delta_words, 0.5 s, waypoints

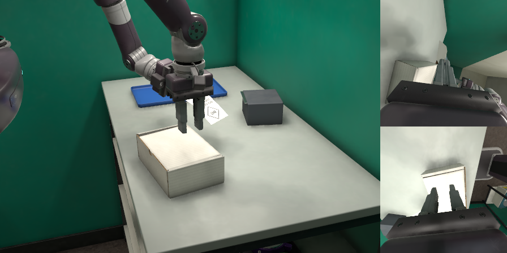R -14 424 900, -1 100 0, -91 -1 -41, 30. L -14 435 1128, 73 30 -61, 23 -96 -19, 0. Base. Camera 585, -2 43 90, 100 4 0

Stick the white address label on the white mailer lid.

R right 0 L left 46 down 6 near 104 cw 21 close 1 B500500500
